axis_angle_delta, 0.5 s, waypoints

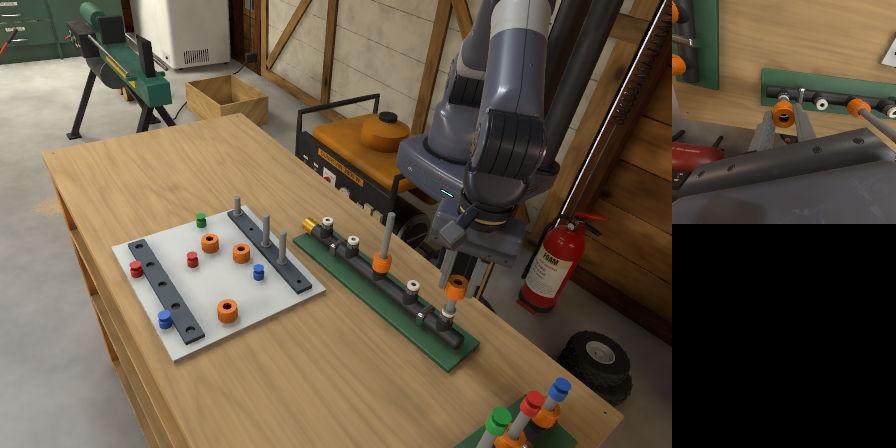R 464 339 127, -1 -1 -100, 48 -88 0, 28. Base. Camera 928 588 577, -53 -60 -60, -79 60 10

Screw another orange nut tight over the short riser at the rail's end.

position: -0.1 0.0 -1.9; gripper: 0.0
